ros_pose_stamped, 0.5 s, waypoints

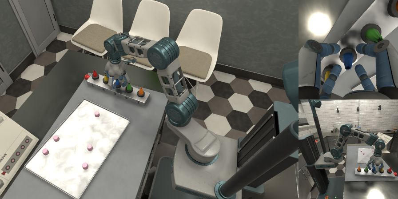R 573 -243 86, 0 0 -100, 17 99 0, 54, tips 0 -37 158, 36 0 158, 0 36 157, -36 0 157. Base. Camera 228 496 993, 13 -59 -79, -96 -28 5
pose: {position: {x: 0.5729, y: -0.2434, z: 0.0856}, orientation: {x: -0.084, y: -0.997, z: 0.000, w: 0.000}}
gripper: {position: 0.0535}
thumb: {thumb_x: 0.0000, thumb_y: -0.0366, thumb_z: 0.1578}
index: {index_x: 0.0365, index_y: 0.0000, index_z: 0.1577}
middle: {middle_x: 0.0000, middle_y: 0.0360, middle_z: 0.1572}
ring: {ring_x: -0.0362, ring_y: 0.0000, ring_z: 0.1574}
base: {forward: 0.0000, left: 0.0000, turn_left: 0.000}

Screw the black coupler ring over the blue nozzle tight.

pose: {position: {x: 0.5729, y: -0.2433, z: 0.0779}, orientation: {x: 0.340, y: -0.941, z: 0.000, w: 0.002}}
gripper: {position: 0.0437}
thumb: {thumb_x: 0.0000, thumb_y: -0.0306, thumb_z: 0.1578}
index: {index_x: 0.0305, index_y: 0.0000, index_z: 0.1577}
middle: {middle_x: 0.0000, middle_y: 0.0320, middle_z: 0.1572}
ring: {ring_x: -0.0312, ring_y: 0.0000, ring_z: 0.1574}
